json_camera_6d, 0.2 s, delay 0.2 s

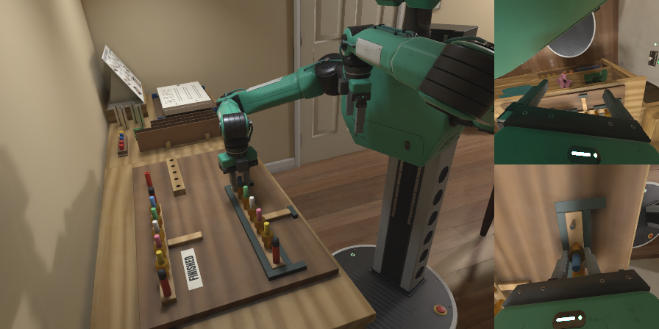R -20 69 1079, 8 86 50, 92 -25 30, 30. L 295 -125 945, 8 86 50, -5 51 -86, 110. Base. Camera 678, -8 -86 -50
{"right": {"position": [-0.020, 0.069, 1.079], "rotation": [-0.384, -0.437, 0.814, 0.920, -0.252, 0.298], "gripper": 0.030}, "left": {"position": [0.295, -0.125, 0.945], "rotation": [0.995, -0.044, -0.089, -0.055, 0.508, -0.860], "gripper": 0.110}, "base": [0.000, 0.000, 0.000]}

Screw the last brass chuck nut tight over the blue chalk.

{"right": {"position": [-0.021, 0.069, 1.079], "rotation": [-0.383, -0.434, 0.815, 0.921, -0.246, 0.302], "gripper": 0.045}, "left": {"position": [0.295, -0.125, 0.945], "rotation": [0.995, -0.043, -0.089, -0.055, 0.509, -0.859], "gripper": 0.110}, "base": [0.000, 0.000, 0.000]}
